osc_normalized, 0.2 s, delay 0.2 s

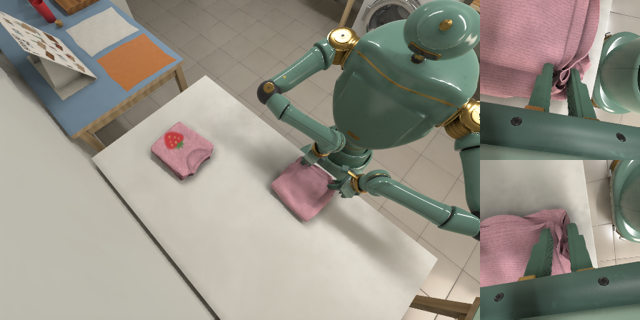R 390 -78 21, 9 -20 -98, -100 0 -9, 19. L 399 69 21, 8 -48 -87, -100 1 -10, 18. Base. Camera 876 30 948, -28 -31 -91, -70 71 -2

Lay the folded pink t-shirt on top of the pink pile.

[0.012, 0.001, 0.002, 0.000, 0.000, 0.000, 0.86, 0.012, 0.000, 0.008, 0.000, 0.000, 0.000, 0.87, 0.000, 0.000, 0.000]
